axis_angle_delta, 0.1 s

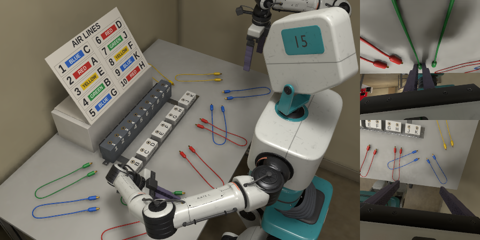R 306 -317 304, 0 0 -100, 0 -100 0, 128. L 329 261 17, -67 -38 -64, 49 -87 0, 13. Base. Camera -19 857 1173, 34 -60 -72, -87 -50 1

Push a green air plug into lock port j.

right position: 0.0 0.0 0.0
left position: -0.2 -1.4 3.1; rotation: -0.38 -0.92 -0.09 2.6; gripper: 0.0
base: 0.0 0.0 0.0
